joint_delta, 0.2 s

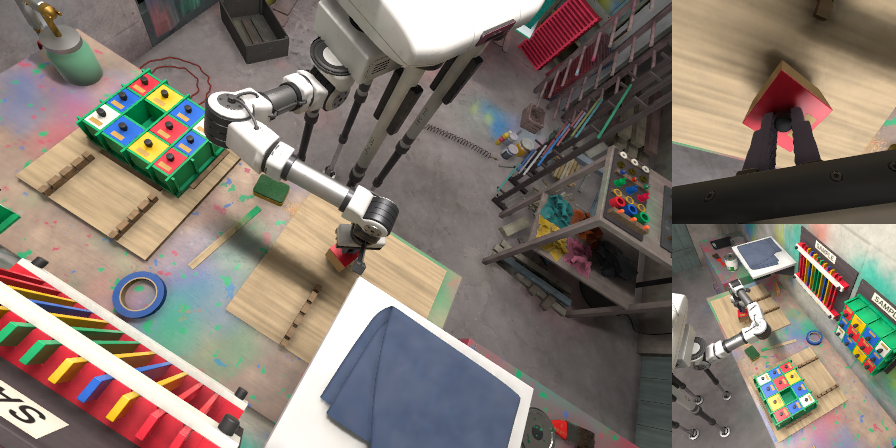R joints -6 108 -84 110 -71 89 63, 441 406 996, 1 0 -100, 81 -58 0, 16. Torso joints 615. Base. Camera 748 466 1753, -38 -16 -91, -78 59 22

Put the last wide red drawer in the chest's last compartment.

R532500533514513526461484 B500500500
